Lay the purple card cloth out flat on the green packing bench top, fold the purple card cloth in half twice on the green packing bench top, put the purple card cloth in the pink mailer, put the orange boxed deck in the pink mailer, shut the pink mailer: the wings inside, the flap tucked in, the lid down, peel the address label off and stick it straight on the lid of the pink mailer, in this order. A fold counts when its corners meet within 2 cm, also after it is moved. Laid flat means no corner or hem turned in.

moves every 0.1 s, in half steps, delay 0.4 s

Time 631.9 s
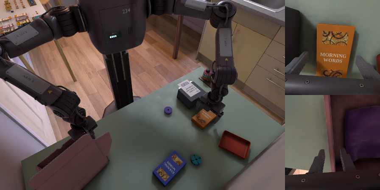C552 R430691332499600500433500426034e370586359 L579699369500600500562501422107e585593434

R499498502500500500495 L499498502500500500495
hold
hold
R499498502500500500495 L499498502
R499498502500500500495 L499498502500500500495
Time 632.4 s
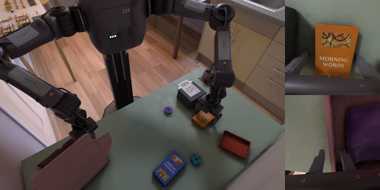C552 R430693333500600500433500426034e371588358 L579702368500600500562500422107e584595433

R499498502500500500495
R499498502500500500495 L499500502500500500495
R499498502500500500495
R499500502500500500495 L499498502500500500495
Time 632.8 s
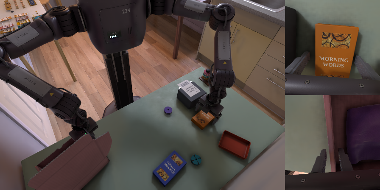C552 R430693333500600500433500426024e371588358 L579702368500600500562500422097e584595433

R499500502500500500495
R499498502500500500496 L499498502498500499495
R499498502500500500497
L499498502500500500495
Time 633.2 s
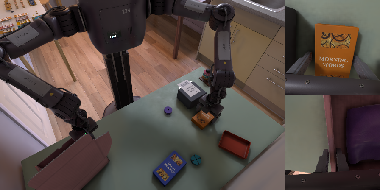C552 R430693333500600500433500426014e371588358 L579702368500600500562500422087e584595433

R499498502500500500497
L499498502500500500495
hold
L499498502500500500495
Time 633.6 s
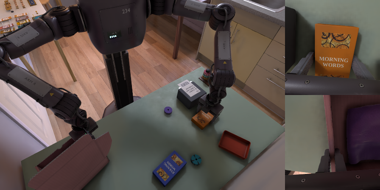C552 R430693333499600500433500426009e371588358 L579702368500600500562500422078e584595433

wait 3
R505498503
R513498507
R526496513500502500500
R540496521501504498500
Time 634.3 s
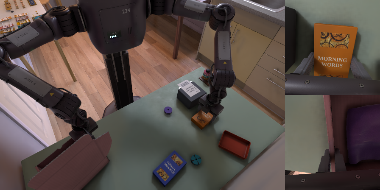C552 R430693333499600500432500426009e371588358 L579702368500600500562500422075e584595433

R557496527501504498500
R572496531500506500500
R582496536500506500500 L499490502
R585496539498506499500e575504468 L499480502
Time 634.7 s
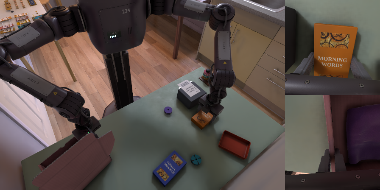C552 R435693334500600500431500427009e373588357 L579702368500600500562500422075e584595433

R585498539498506499500e582504472 L499466502
R586498537500506500500e585508477 L499454504
R585498539500508500500e583510482 L499448504
R585498539498508499500 L497446503
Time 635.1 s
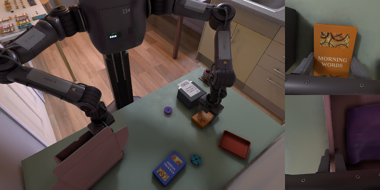C552 R451693341500600500428500430009e384589351 L579701368500600500562500422075e584595433

R584498536498506499500 L495448505
R584498536501506498500 L490452506500502500500
R584498536501506498500 L485458511500504500500
R584498536498506499500 L479460515500506500500
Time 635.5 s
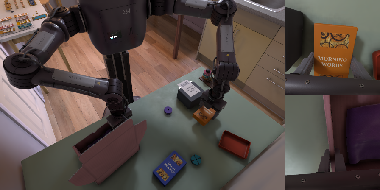C552 R470693350500600500424500435009e402591346 L579691368500600500562500422075e586591436

R583498538498508499500 L472466520500510500500e500472506
R584498536500508500500 L467470522500510500500e499468504
R576498532500506500500 L472478520500508500500e498482499
R569500530499506498500 L482486514500506500500
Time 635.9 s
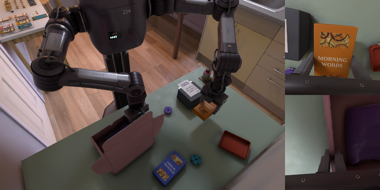C552 R490693357500600500421500439009e421594346 L577682370500600500560500420075e587587439

R554500524 L490492506
R537502518500502500500
R522500510500502500500
R511500507500502500527
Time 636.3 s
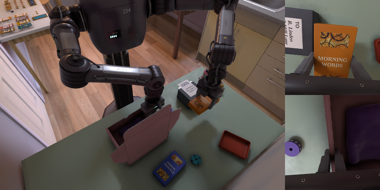C552 R506693364499600500418500443009e439596351 L572677374500600500555500417075e587582442

hold
hold
hold
hold
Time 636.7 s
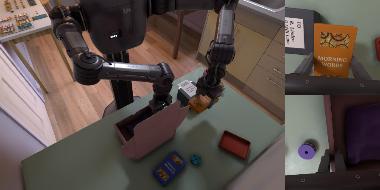C552 R516693368499600500416500445009e449598355 L571676374500600500554500416075e588582442

hold
hold
hold
R498498501
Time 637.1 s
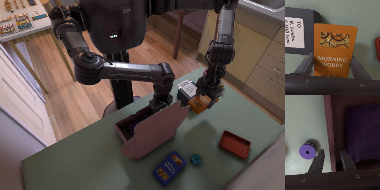C552 R516693369499600500416500446036e449598356 L571676374500600500554500416075e588582442

hold
R496498501 L496496501
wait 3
R496482501 L485496509
R496462499e497466497 L468496519
R488436497500494500500e498428493 L446494532
R475416492500486500500e487404495 L428492539
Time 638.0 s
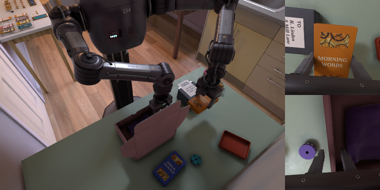C552 R516693369499600500416500446036e449598356 L571676374500600500554500416075e588582442

R447410480501468504500e461406490 L419492535e493488486
R422410465502452507500e444402492 L415494523e485478469
R409416454502446507500e431408496 L416496507502502501500
R406420447502446507500e425422501 L417498495
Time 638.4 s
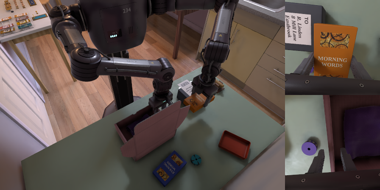C552 R515685368500600500417500444036e448589354 L564676378500600500554500416075e588582444

R411426438502450507500e427440504 L418500481
R417430429502456507500e436440514 L419502471
R422434420502462507500e448438524 L418502458
R424438412502466507500e457450524 L420502450e441494418
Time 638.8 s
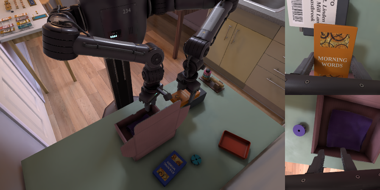C552 R501666361496600500439497421036e435567353 L546675383500600500554500416075e586579438

R425442408503468505500e464464518 L419502448e431484422
R430446412503470505500 L421502446e428496428
R445458432503478505500 L422502449e430508436
R465472458501486502500 L427502454e432512445
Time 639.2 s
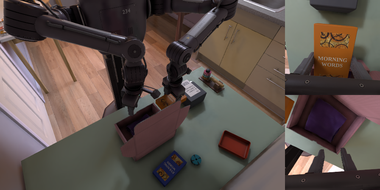C552 R482650345491600500470497405036e419553356 L528676376500600500554500416075e578580423

R484486481499492502500 L447500466e446508461
L466500481
R501498504 L486500492
hold
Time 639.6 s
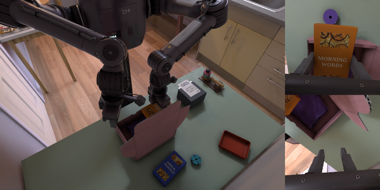C552 R468639326488599500491499400036e412546359 L511677364500600501554501416075e563578407

hold
hold
hold
hold
